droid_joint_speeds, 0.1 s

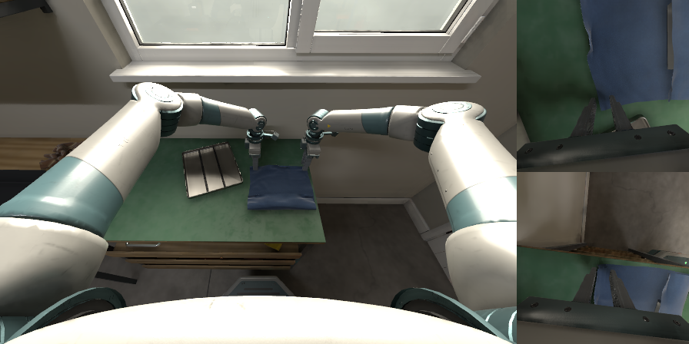R joints 85 31 -112 78 -89 65 -41, 684 -230 33, -1 0 -100, -100 2 1, 32. L joints 88 5 -122 65 102 -61 -34, 688 13 32, -1 0 -100, -100 3 1, 32. Torso joints 772. Base. Head 0 52. Camera 133 -1 690, 61 0 -79, 0 -100 0

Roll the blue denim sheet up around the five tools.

[-0.08, -0.06, 0.00, -0.12, -0.02, -0.05, -0.04, 0.75, -0.08, 0.00, 0.00, -0.06, -0.05, 0.04, -0.03, 0.75, 0.000, 0.000, 0.000, 0.00, 0.00, 0.00]
